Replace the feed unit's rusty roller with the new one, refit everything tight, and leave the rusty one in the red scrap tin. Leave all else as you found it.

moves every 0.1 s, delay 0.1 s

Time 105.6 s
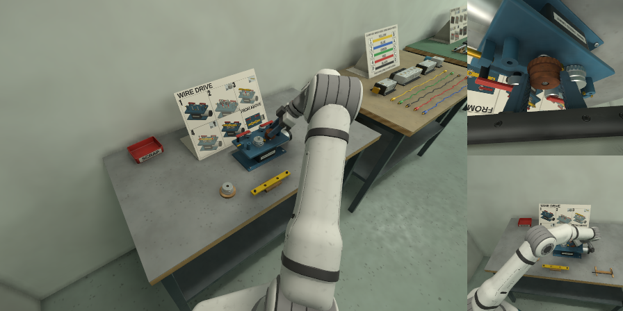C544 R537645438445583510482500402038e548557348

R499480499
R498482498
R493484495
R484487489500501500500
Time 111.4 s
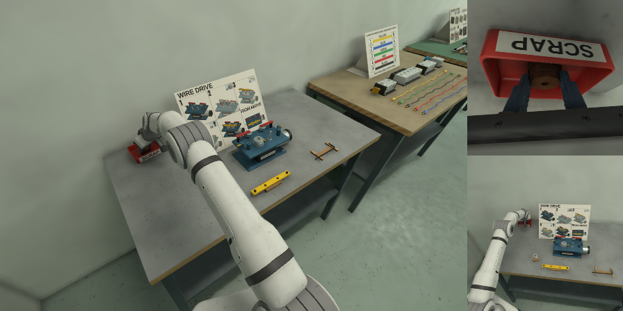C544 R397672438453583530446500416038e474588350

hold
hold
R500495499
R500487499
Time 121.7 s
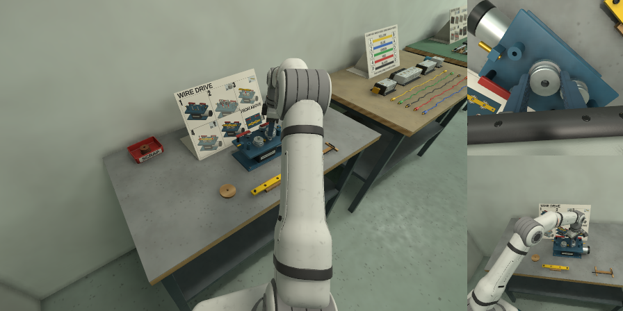C544 R537647437500600500482500402038e533556349

R500504499
R500504499
R500504499
R500504500
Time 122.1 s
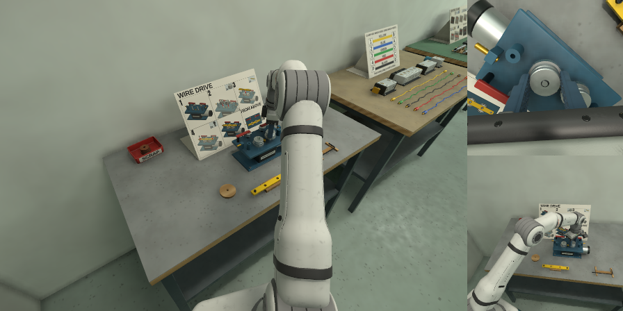C544 R538649437500600500482500402038e533556350

R500504500
R500504500
R500504499
R500504499
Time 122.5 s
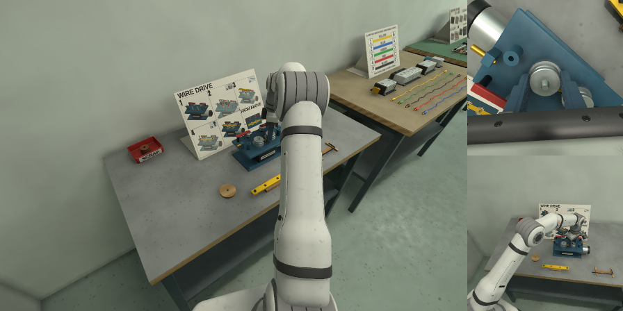C544 R538652437500600500482500402038e533557351

R500503500
hold
hold
R500499500
hold
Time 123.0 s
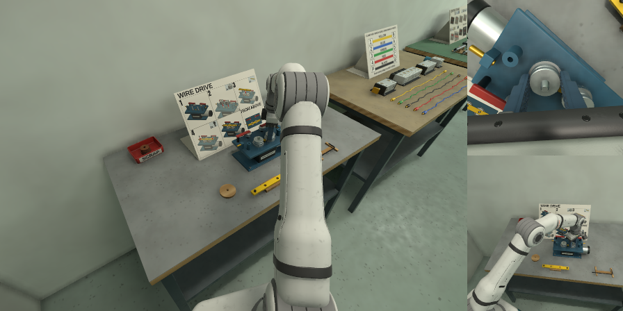C544 R538652438500600500482500402038e533558351

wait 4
R500500499500500500514
hold
hold
hold
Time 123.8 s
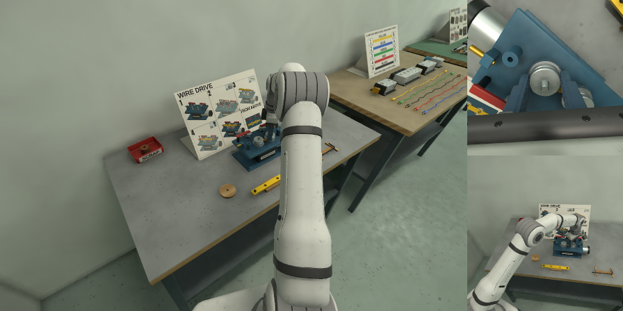C544 R537652437500600500482500402044e533557351

hold
hold
R500496500
R500489500
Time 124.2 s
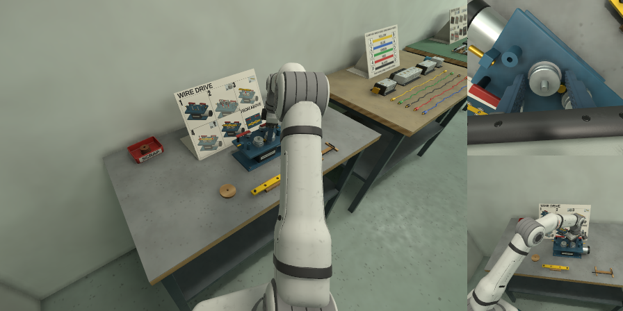C544 R537651437500600500482500402052e533557351

R500483500
R500481500
R500482498500499500482
R499483493500496500500
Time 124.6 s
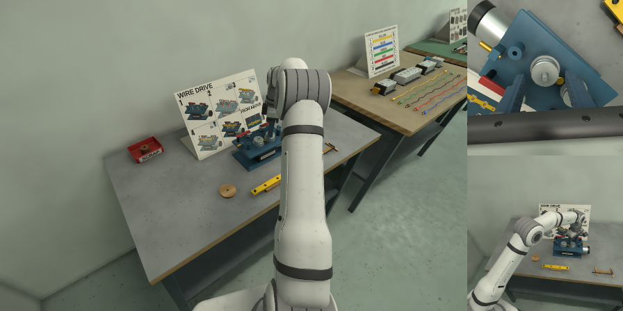C544 R537644437500600500483500402052e533555349

R499486485500493500500
R499491477500489500500
R499497471500487500500
R499501469500486500500
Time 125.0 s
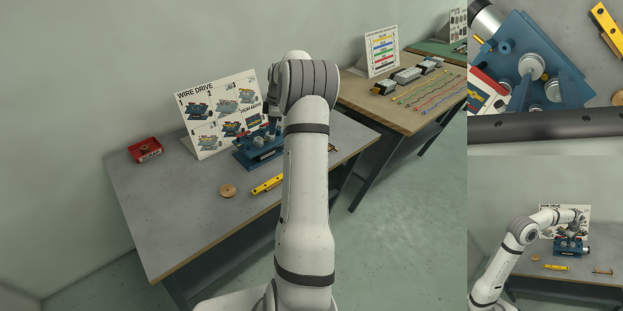C544 R537640427500600500500500400034e533547341

R499504464500483499500
R499508457500479499500
R498510450499476500500
R498512447499475500500
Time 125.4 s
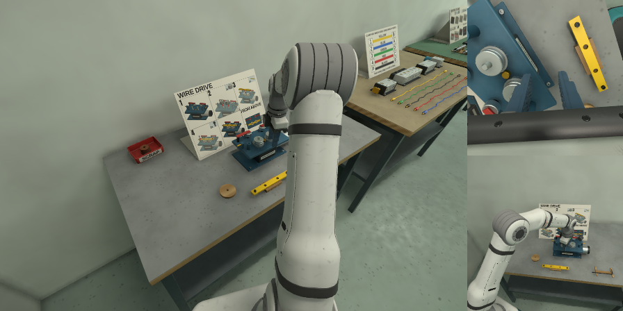C544 R537644408500600500531500405034e532537330

R498514450500476500500
R498514456500479500500
R499515467499485500500
R499518481499491500500
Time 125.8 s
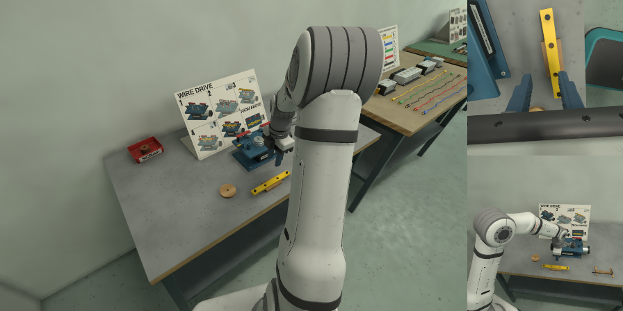C544 R536649392500600500554500416034e532531320

R499521493
R500519498500499500500
R500514499
R500506500
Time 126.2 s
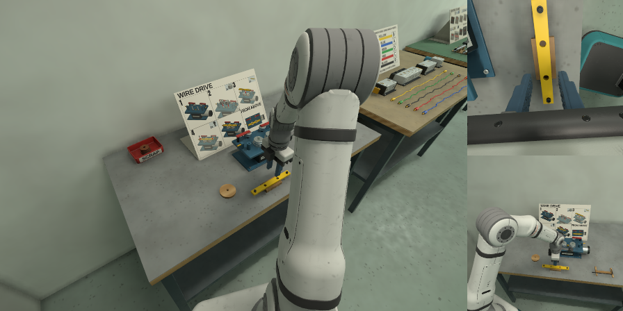C544 R536657390500600500557500418034e532532323

hold
hold
hold
R500505500500500500503
R500512500
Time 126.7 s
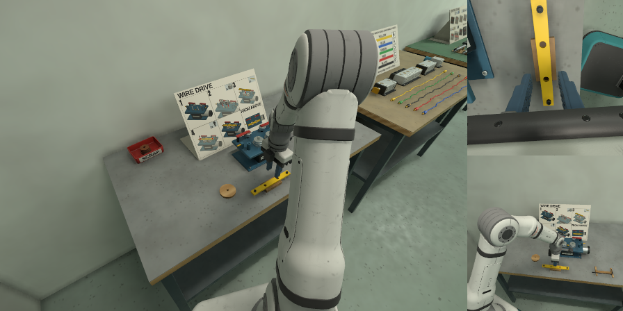C544 R536659390500600500557500418034e532533324

R501520500
R501524501
R500523501500500500496
R500518501
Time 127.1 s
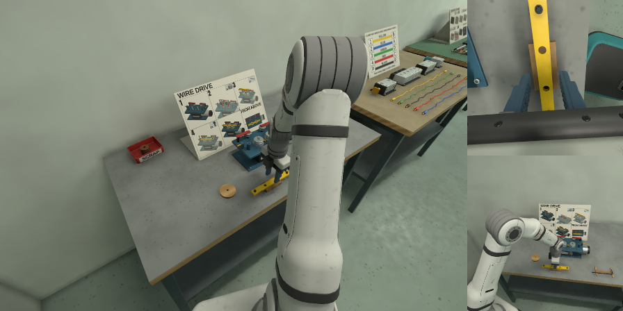C544 R536668390500600500557500418037e532537330

R500514500
R500511499
R500507500
hold
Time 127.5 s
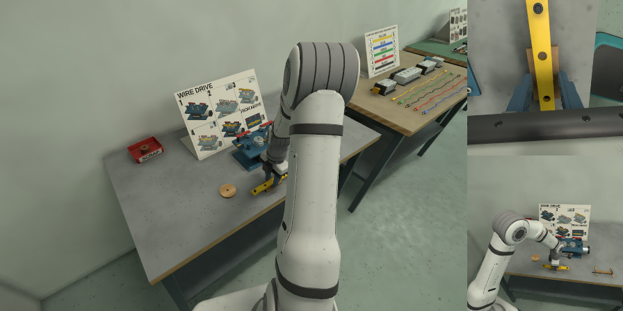C544 R536672390500600500557500418033e533539333

hold
R500499500500500500467
hold
hold
hold
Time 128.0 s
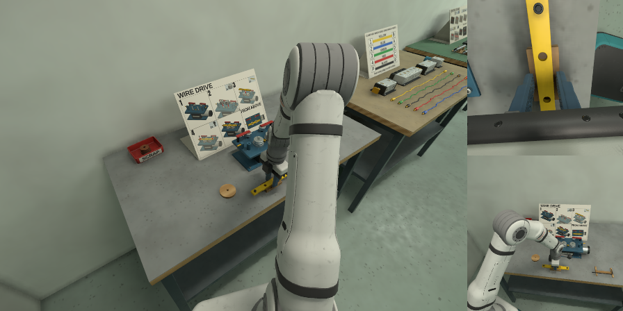C544 R536672391500600500557500418022e533539333

hold
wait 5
R500495500
R500490500
R500486499
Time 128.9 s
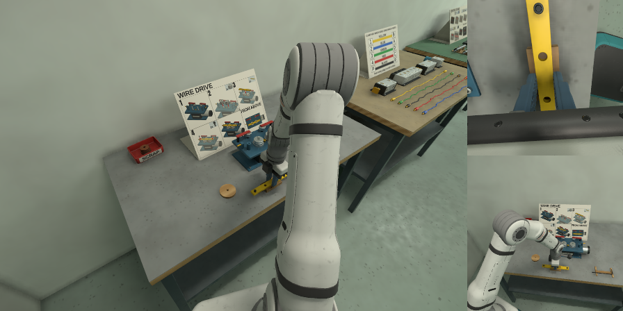C544 R536671391500600500557500418021e533538332

R500485500
R500483504
R499478510
R498470521
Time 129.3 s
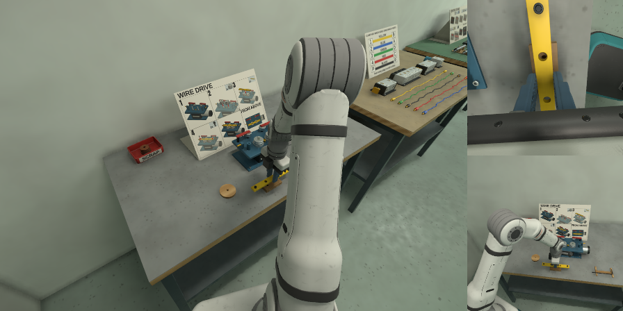C544 R536663393500600500557500418021e532536328

R496463531
R496459538
R496458540
R496461543
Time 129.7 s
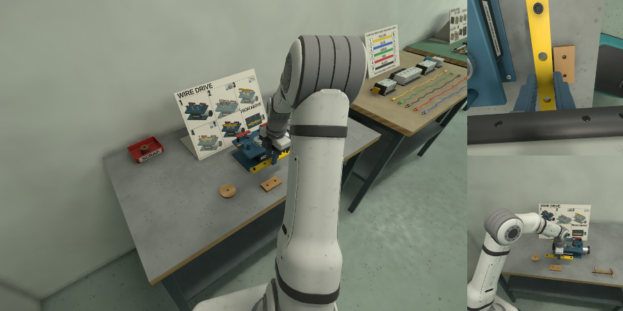C544 R534649405500600500557500418021e531536329

R495467546
R494478548
R495489545
R496501534
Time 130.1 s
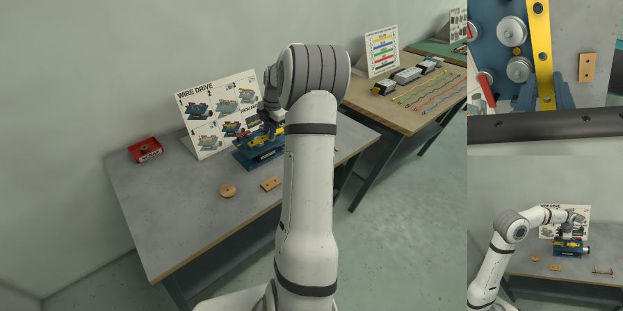C544 R532637425500600500557499418021e530545339

R498508521
R499512510
R500513503
R500509500
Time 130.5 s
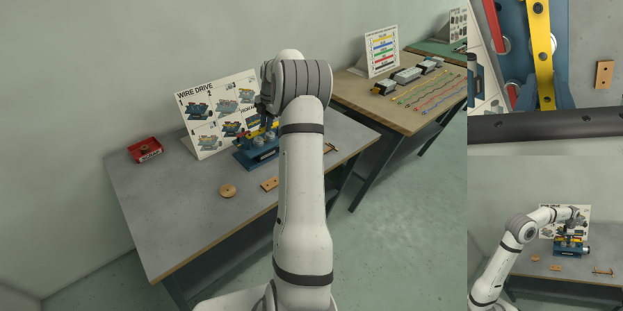C544 R531641433500600500557500418021e530550345

hold
hold
hold
R501501500
R500503500
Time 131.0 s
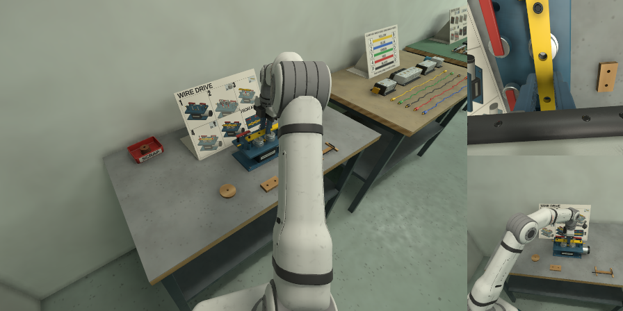C544 R531642433500600500557500418021e530550345

R500505500
R500505499
R500505499
R500504499
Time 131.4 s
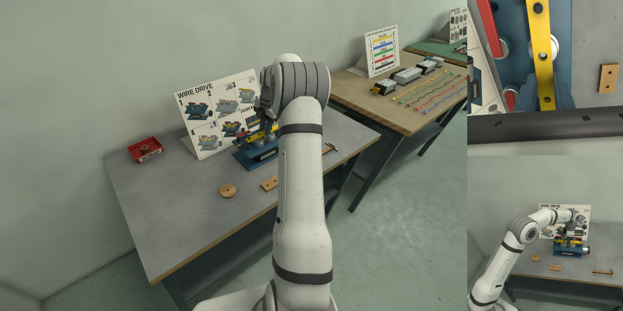C544 R531644433500600500557500418021e530551346

R500504500
R500504500
R500505500
R500504500
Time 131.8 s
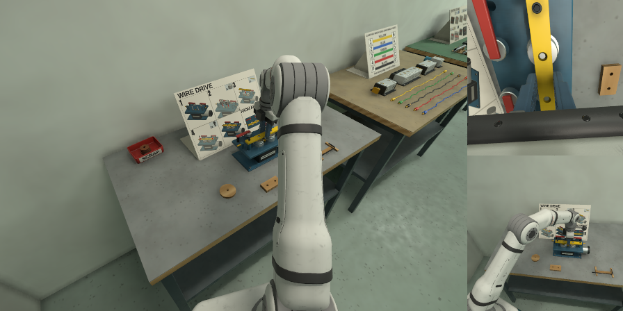C544 R531646433500600500557500418021e530552346

R500504500
hold
R500500500
hold
